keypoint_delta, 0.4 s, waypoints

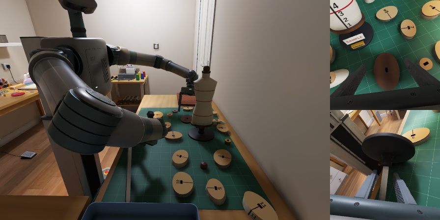R -182 464 683, -57 60 57, 81 55 22, 46. L 152 458 1043, -17 83 -53, -95 0 30, 112. Base. Camera 528, -1 40 92, 100 2 0

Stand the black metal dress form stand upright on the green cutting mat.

R493508507501499501501499501 L499499500500500499500500499 B500500500
